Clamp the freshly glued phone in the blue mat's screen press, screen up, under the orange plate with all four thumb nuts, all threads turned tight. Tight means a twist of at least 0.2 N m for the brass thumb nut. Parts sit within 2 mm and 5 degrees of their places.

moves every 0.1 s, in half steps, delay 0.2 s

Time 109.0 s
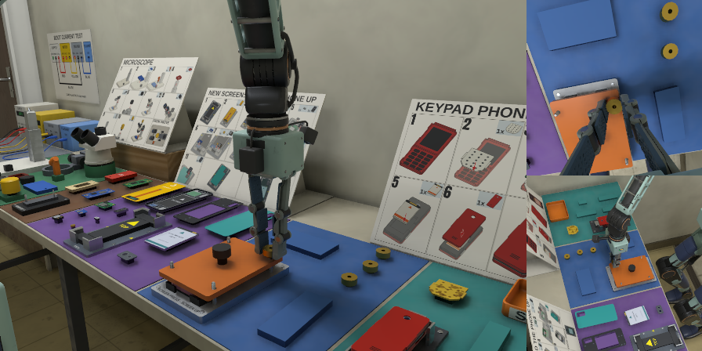C516 R505573416500600500566500425023e486446352

R501500498498612499500
R501500498498612499500
R501500498498612499500
R501500498498612499500
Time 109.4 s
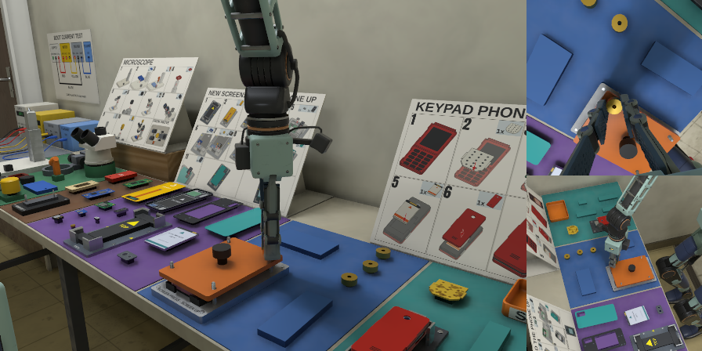C516 R505573416500600500480500402023e480442358

R501500498498612499500
R501500498498610499500
R501500498498610499500
R500500500498610499500
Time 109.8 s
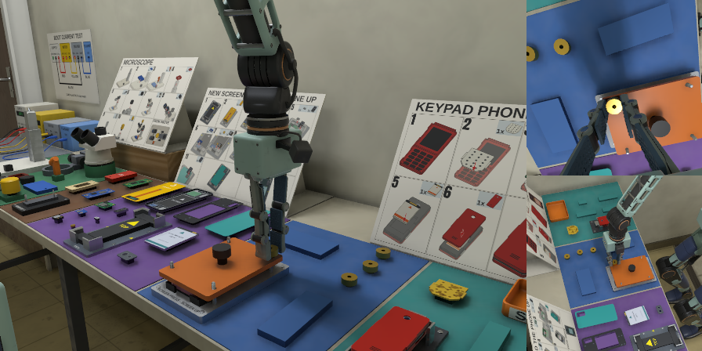C516 R505573416500600500413500450023e474439364

R500500500500610500500
R500500500500612500500
R500500500498612499500
R500500500500610500500
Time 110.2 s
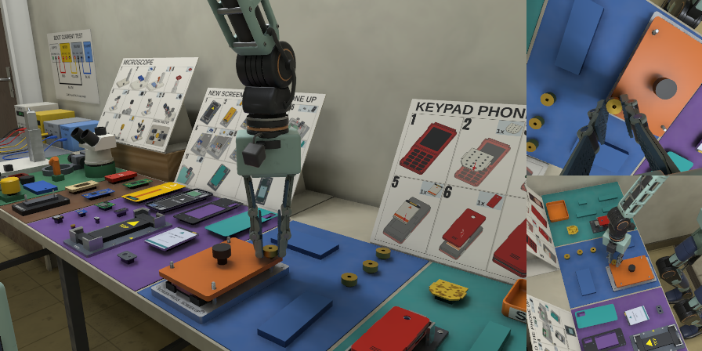C516 R505574416500600500405500531023e468437370

R500500500500612500500
R500500500500610500500
R500500500500612500500
R500500500500610500500
